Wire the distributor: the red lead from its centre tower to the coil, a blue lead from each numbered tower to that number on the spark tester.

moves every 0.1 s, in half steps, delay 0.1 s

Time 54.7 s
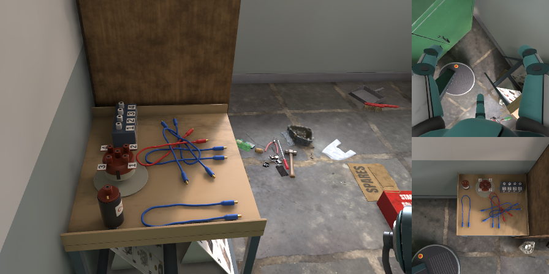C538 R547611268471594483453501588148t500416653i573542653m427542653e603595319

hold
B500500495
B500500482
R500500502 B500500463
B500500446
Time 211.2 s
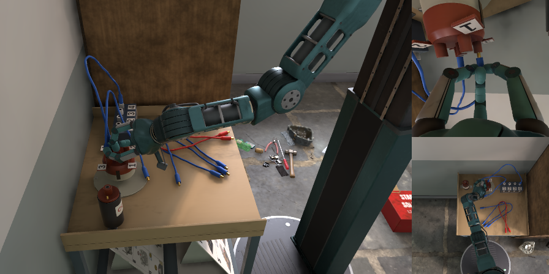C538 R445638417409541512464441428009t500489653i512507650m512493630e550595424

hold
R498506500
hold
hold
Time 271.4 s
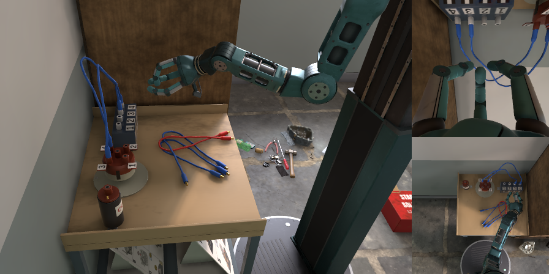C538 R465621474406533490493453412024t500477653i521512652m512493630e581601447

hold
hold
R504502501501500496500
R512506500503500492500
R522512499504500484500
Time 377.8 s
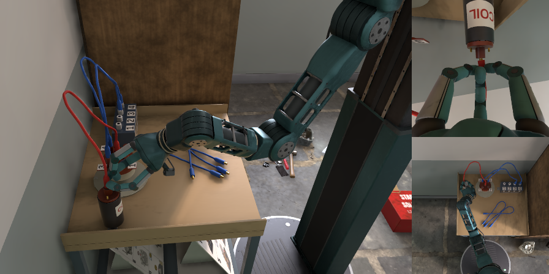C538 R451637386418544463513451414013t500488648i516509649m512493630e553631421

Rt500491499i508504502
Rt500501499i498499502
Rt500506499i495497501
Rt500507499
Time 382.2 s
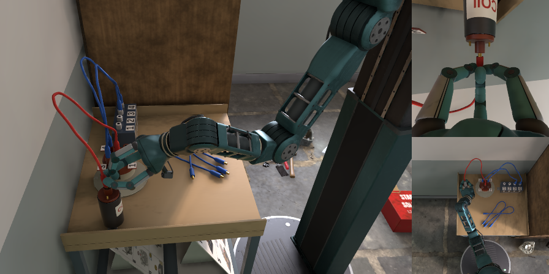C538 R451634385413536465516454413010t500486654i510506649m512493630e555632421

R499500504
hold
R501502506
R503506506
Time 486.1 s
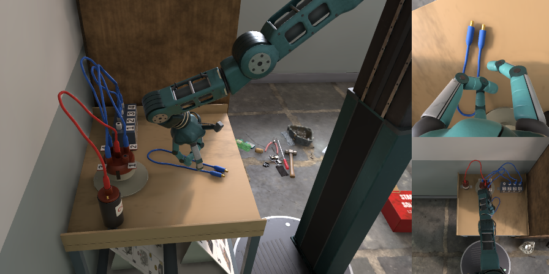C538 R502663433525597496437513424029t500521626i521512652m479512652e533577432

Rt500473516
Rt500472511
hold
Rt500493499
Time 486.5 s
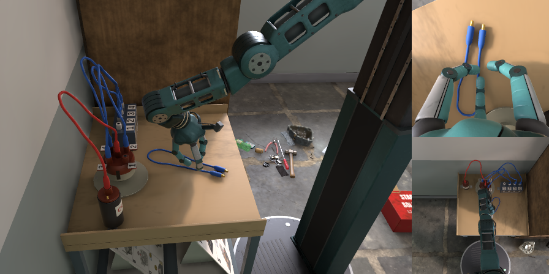C538 R502663433525597496437513424025t500485650i521512652m479512652e533577432

Rt500500497
Rt500496501
hold
hold
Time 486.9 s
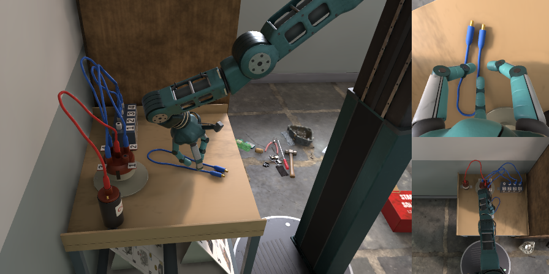C538 R502663433525597496437513424029t500480650i521512652m479512652e533577432

Rm508495500
Rm519489491
Rm521488487
Rm520488486
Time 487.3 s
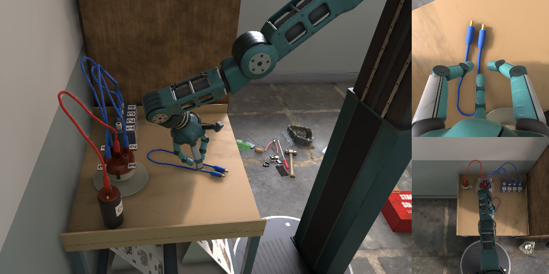C538 R502663433525597496437513424022t500477652i521512652m491505648e533577432

Rm517490484
hold
hold
hold
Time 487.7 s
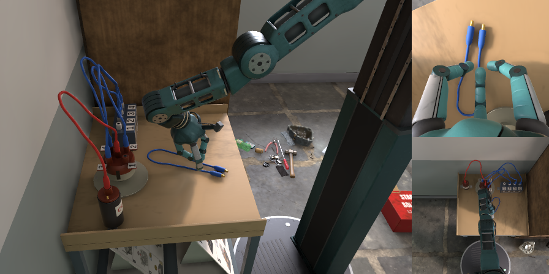C538 R502663433525597496437513424023t500477652i521512652m510494631e533577432

hold
R506508497500500502500
R513518494500502502500
R521526491502504502500
R519528493501508504500
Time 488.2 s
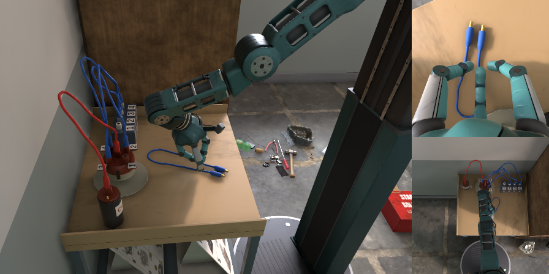C538 R503665432525597495436512424024t500477652i521512652m512493630e534579432

R517526496501508504500
R512520502499506504500
R509510509500504500500
R510504517498504498500
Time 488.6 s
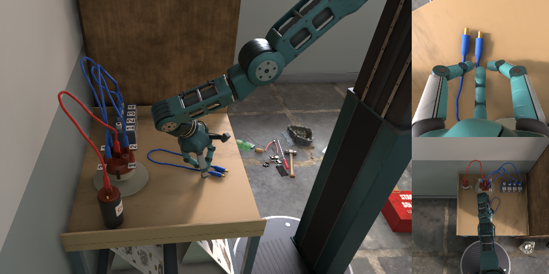C538 R506670431522597495433511427024t500477652i521512652m512493630e537582433

R509500519498506498500
R510500515498506498500
R505500505500504498500
R505498493501504496500
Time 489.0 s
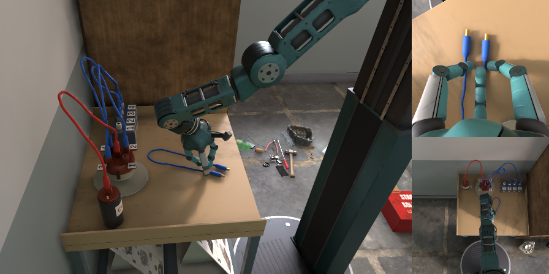C538 R508670435523597493430512429024t500477652i521512652m512493630e540584435

R508498483499502496500
R515500482499502494500
R518502486497500492500
R517500490497500492500
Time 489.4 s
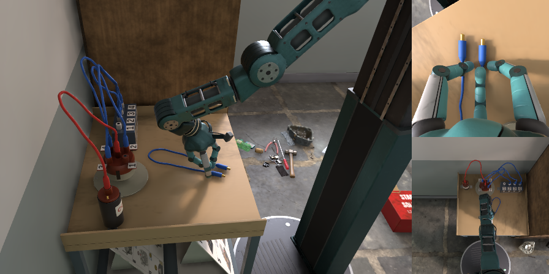C538 R510670432526596493429514431024t500477652i521512652m512493630e539583434

R511500495
hold
hold
hold
R502500498
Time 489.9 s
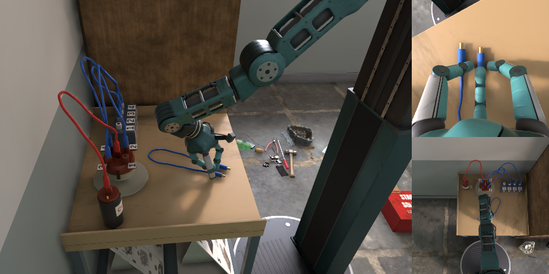C538 R513670431529595491430515431024t500477652i521512652m512493630e538582434

R504500499500500498500
R506500499
R504500499498500498500
hold
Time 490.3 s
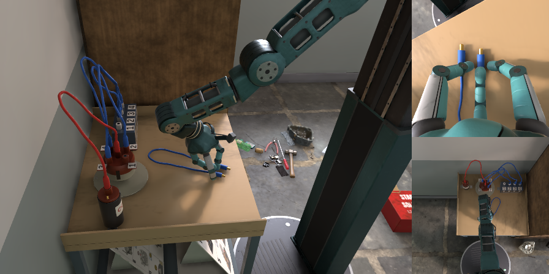C538 R513670431530595491430516431024t500477652i521512652m512493630e538582434

hold
hold
R500498500500500498500
hold
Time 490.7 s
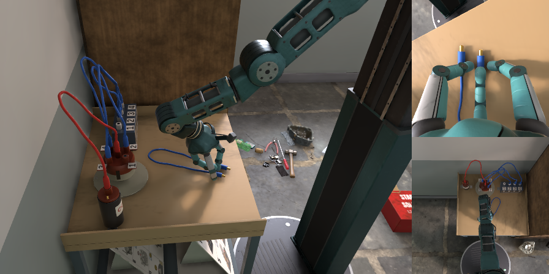C538 R514671431531595491430516430024t500477652i521512652m512493630e538582434

R500498500
hold
hold
hold
Rt500511500i488493499
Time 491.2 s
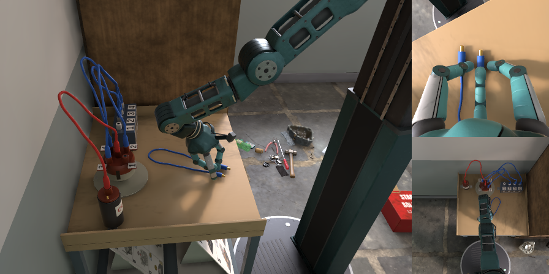C538 R514670431532594491430517430024t500477652i521512652m512493630e537582434

Ri482489490
Rt500509500i481489489
Rt500504500i482490488
Rt500509498i483490487
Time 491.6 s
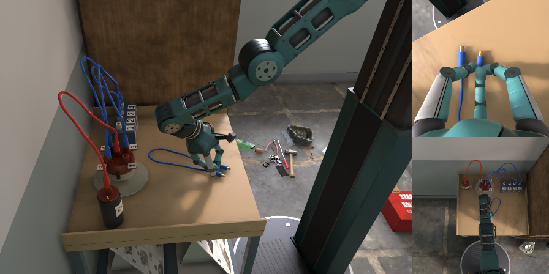C538 R514670431532594491430517430011t500483654i510506648m512493630e537582434

Rt500514495i483490487
Rt500520491
Rt500524487
Rt500525487
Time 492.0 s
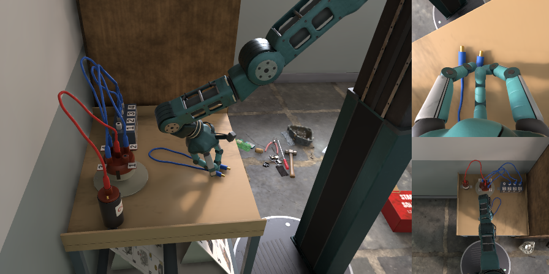C538 R514670431532594491430517430010t500485654i510506649m512493630e537582434

Rt500524486
hold
hold
hold
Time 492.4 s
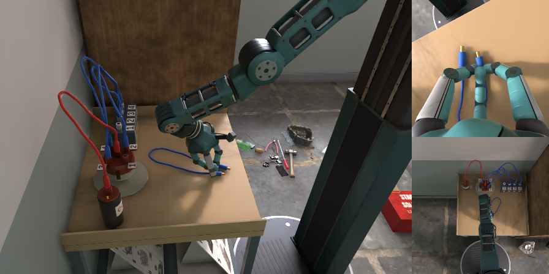C538 R514670431532594491430517431008t500490652i512507650m512493630e537582434

R496498499498498500500
R492494501496496499500
R484486502490494501500
R475478505486490500500
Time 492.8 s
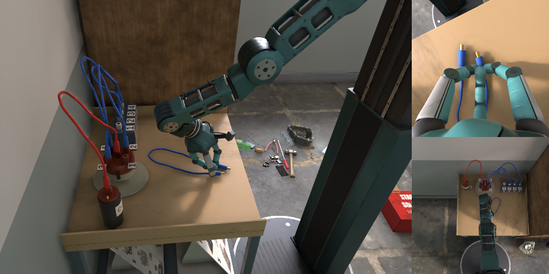C538 R513669431532594489431515429008t500491652i513507650m512493630e537581434

R467470508484488500500
R458466510483486504500
R448466511486486510500
R440470512491490519500
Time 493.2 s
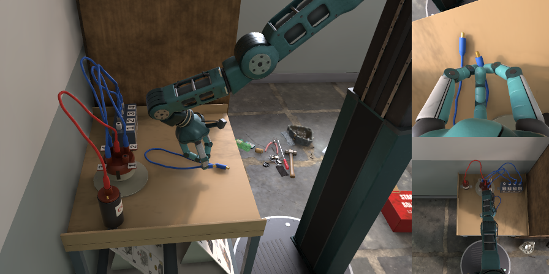C538 R506663432532593481438505422008t500491652i513507650m512493630e534579436

R430474511500496530500
R428478512507502537500
R429480515512508544500
R435478515515512551500
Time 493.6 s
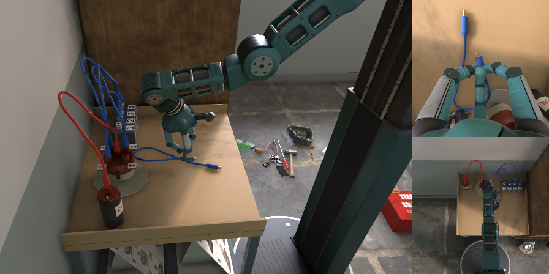C538 R491658435511598483440493421008t500491652i513507650m512493630e536581438

R451478520517514553500
R465472521515516553500
R484468526513518552500
R500460528513520552500
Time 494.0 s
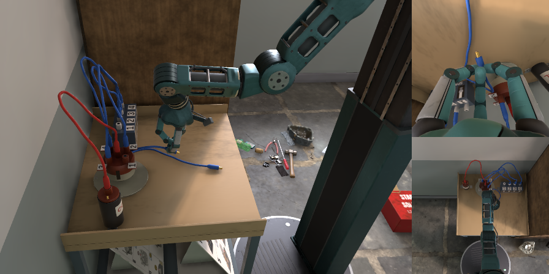C538 R480653439474597494437479426008t500491652i513508650m512493630e547590438

R520454533511522550500
R534446535509522550500
R547440537508520547500
R550436535508520545500
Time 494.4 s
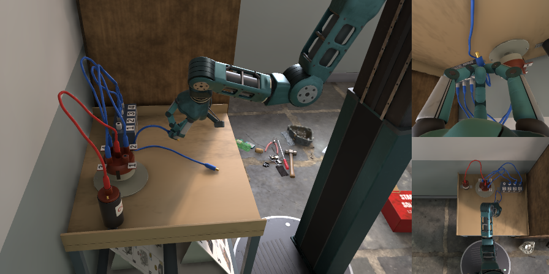C538 R484643446443582508436462433008t500491652i513508650m512493630e567599440

R535444523506516541500
R513456508505512535500
R482472487506508531500
R456486470506504527500
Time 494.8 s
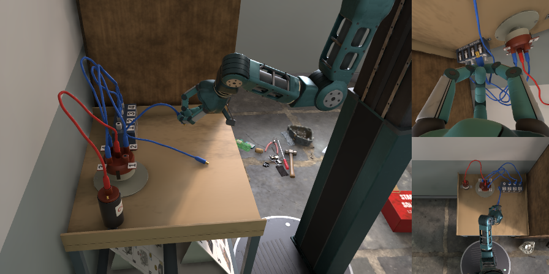C538 R490632450424563518442448437008t500491652i513508650m512493630e584603442

R434500451507500523500
R429506444505496519500
R451504459504496513500
hold
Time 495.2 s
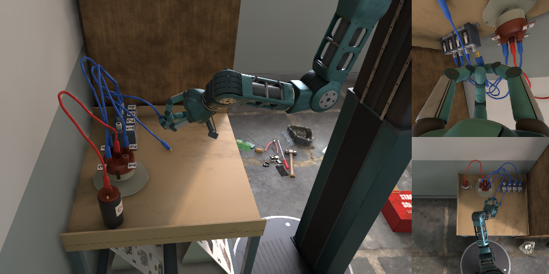C538 R477631441415549520451442435008t500491652i513508650m512493630e579602439

hold
hold
hold
hold
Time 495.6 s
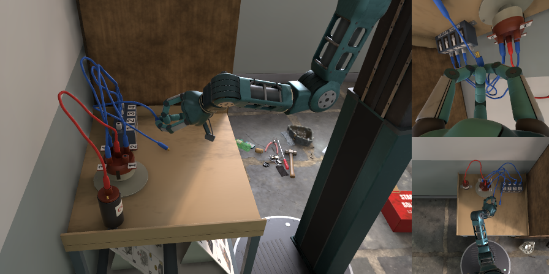C538 R476631440415548520452442434008t500491652i513508650m512493630e578602439

hold
hold
hold
R497500495500500502500
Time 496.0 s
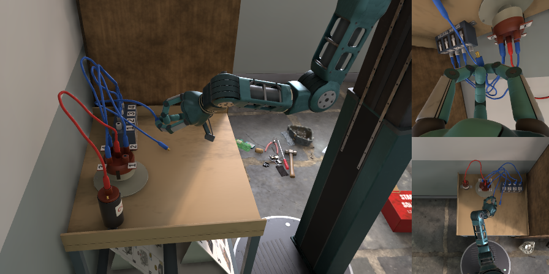C538 R476631440415549520452442434008t500491652i513508650m512493630e578602439

R492500487501500506500
R485502476500500512500
R479502465502500516500
R468502453501498522500
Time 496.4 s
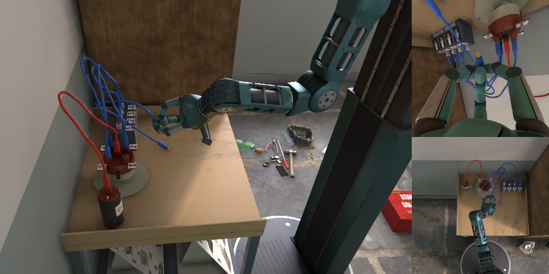C538 R474631437412544520455440434008t500491652i513508650m512493630e577602438

R461502442500496526500
R460504440498496528500
R459506444496494528500
R462510452497492524500
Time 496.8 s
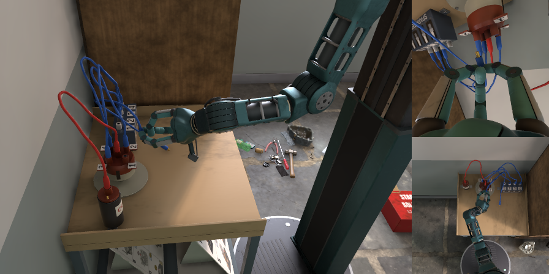C538 R466631426405527518468433433008t500491652i513508650m512493630e574601434

R465512463498492518500
R471512476498496512500
R476512487497498506500
R485510494
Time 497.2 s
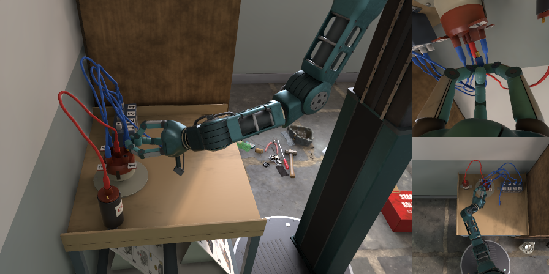C538 R459633419402515514479428434008t500491652i513508650m512493630e568599430

R492508501500498500500
R496502501
hold
hold
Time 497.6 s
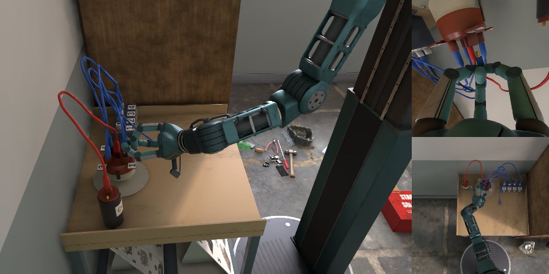C538 R457635418402515513480428434008t500491652i513508650m512493630e566598429

hold
R500504502499500494500
R498508502498500488500
R498512502498500486500
R498516500500500488500
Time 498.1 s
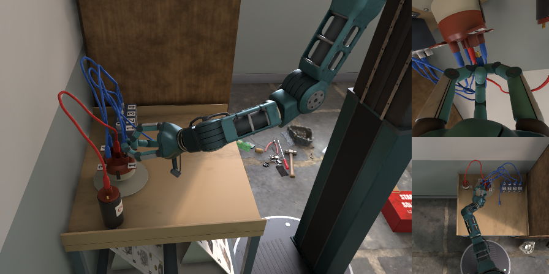C538 R457636419403519513477428434008t500491652i513508650m512493630e566598429

R500516500
R500512500
hold
R500506500
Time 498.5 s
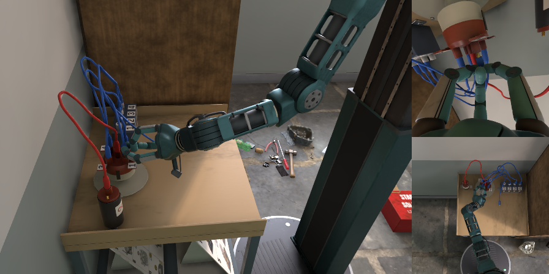C538 R456638419404524513473429435008t500491652i513508650m512493630e564597429

hold
hold
R500506500
R502506500
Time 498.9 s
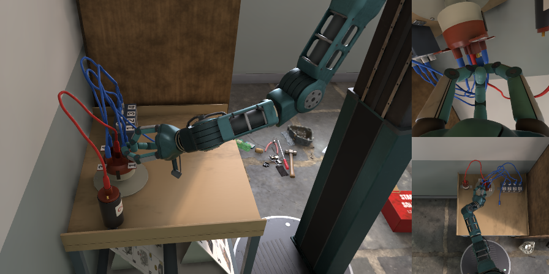C538 R456638419404524513473429435008t500492652i513508650m512493630e564597429

R502508500
R502510498500500498500
hold
R500510500
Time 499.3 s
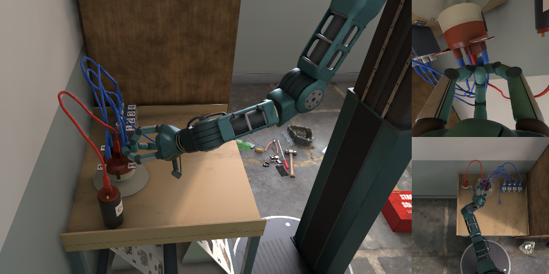C538 R457639419404524513473429435008t500492652i513508650m512493630e564597429

R500510500
hold
R500510500
hold
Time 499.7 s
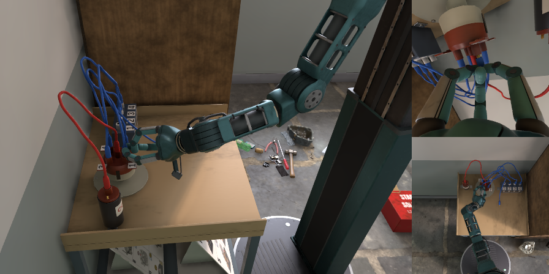C538 R457639418404524513473429435008t500492652i513508650m512493630e564597429

hold
R500510500t500497498
R500512500t500495497
R500514500t500492498
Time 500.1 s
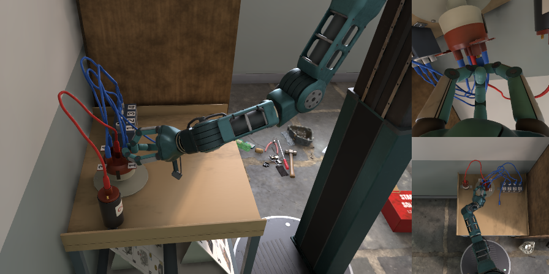C538 R457639418404524513473429435008t500491652i513507649m512493630e564597429

R500514500t500500496
R502514502t500511492
R503514505t500523487
R503516505
